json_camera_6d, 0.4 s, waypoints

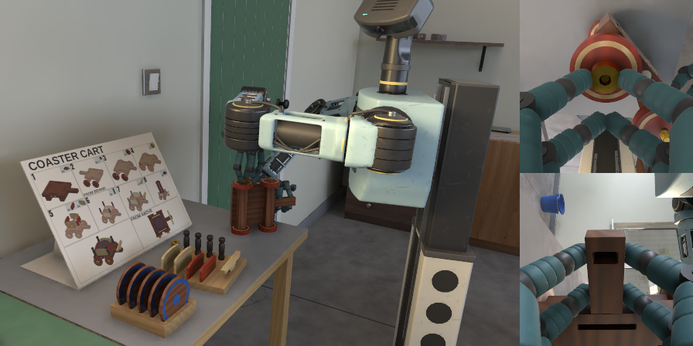R 74 86 1327, 33 28 -90, 5 -96 -28, 19, tips 18 -18 130, 19 17 130, -19 17 130, -19 -18 130. L -30 12 1226, -6 96 28, 40 -24 89, 17, tips 19 15 131, 19 -17 131, -19 -6 128, -19 6 128. Base. Camera 533, 5 -96 -28
{"right": {"position": [0.074, 0.086, 1.327], "rotation": [0.944, -0.052, 0.325, 0.046, -0.958, -0.285], "gripper": 0.019, "thumb": [0.018, -0.018, 0.130], "index": [0.019, 0.017, 0.130], "middle": [-0.019, 0.017, 0.130], "ring": [-0.019, -0.018, 0.130]}, "left": {"position": [-0.030, 0.012, 1.226], "rotation": [-0.917, -0.163, 0.365, 0.395, -0.237, 0.888], "gripper": 0.017, "thumb": [0.019, 0.015, 0.131], "index": [0.019, -0.017, 0.131], "middle": [-0.019, -0.006, 0.128], "ring": [-0.019, 0.006, 0.128]}, "base": [0.000, 0.000, 0.000]}

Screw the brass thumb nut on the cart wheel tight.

{"right": {"position": [0.074, 0.086, 1.327], "rotation": [0.944, -0.049, 0.325, 0.047, -0.958, -0.283], "gripper": 0.004, "thumb": [0.018, 0.006, 0.120], "index": [0.018, -0.021, 0.104], "middle": [-0.019, -0.021, 0.104], "ring": [-0.020, 0.021, 0.103]}, "left": {"position": [-0.044, 0.015, 1.216], "rotation": [-0.157, -0.285, 0.946, 0.986, 0.009, 0.167], "gripper": 0.002, "thumb": [0.019, 0.002, 0.126], "index": [0.019, 0.003, 0.123], "middle": [-0.019, 0.002, 0.124], "ring": [-0.019, -0.002, 0.124]}, "base": [0.000, 0.000, 0.000]}
